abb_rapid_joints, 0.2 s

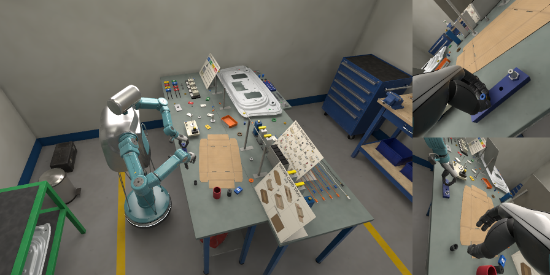R joints 39 81 -27 117 97 -65 -16, 411 -335 249, -1 0 -100, 70 71 -1, 45, tips 15 17 125, 24 76 125, 6 77 125. L joints 69 25 -102 110 22 -80 98, 429 58 35, 0 -1 -100, -100 0 0, 10, tips 15 -34 124, 24 -58 126, 7 -59 124. Torso joints 382. Base. Camera 263 -1344 1466, 18 70 -69, 97 -25 0
T_ROB_R: MoveAbsJ [38.7,81.3,-27.2,117.0,96.6,-64.7,-15.7], vmax, fine, tool0;
T_ROB_R: g_MoveTo 45.1;
T_ROB_R: Set_thumb [15.3,16.6,124.6];
T_ROB_R: Set_index [24.3,76.3,125.4];
T_ROB_R: Set_middle [6.1,77.1,125.4];
T_ROB_L: MoveAbsJ [68.6,25.2,-101.9,109.8,22.0,-80.2,97.9], vmax, fine, tool0;
T_ROB_L: g_MoveTo 9.7;
T_ROB_L: Set_thumb [14.8,-34.0,124.2];
T_ROB_L: Set_index [24.3,-58.4,125.7];
T_ROB_L: Set_middle [6.8,-59.1,124.5];
Set_torso [382.0];
Set_base [0.0,0.0,0.0];

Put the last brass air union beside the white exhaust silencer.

T_ROB_R: MoveAbsJ [38.7,81.3,-27.1,117.0,96.6,-64.7,-15.7], vmax, fine, tool0;
T_ROB_R: g_MoveTo 45.4;
T_ROB_R: Set_thumb [15.5,17.0,124.6];
T_ROB_R: Set_index [24.3,76.4,125.3];
T_ROB_R: Set_middle [6.1,77.2,125.3];
T_ROB_L: MoveAbsJ [70.2,25.9,-101.1,111.9,23.8,-81.9,97.9], vmax, fine, tool0;
T_ROB_L: g_MoveTo 0.0;
T_ROB_L: Set_thumb [15.0,-39.0,123.1];
T_ROB_L: Set_index [23.6,-55.0,124.7];
T_ROB_L: Set_middle [6.7,-58.4,124.2];
Set_base [0.0,0.2,0.0];
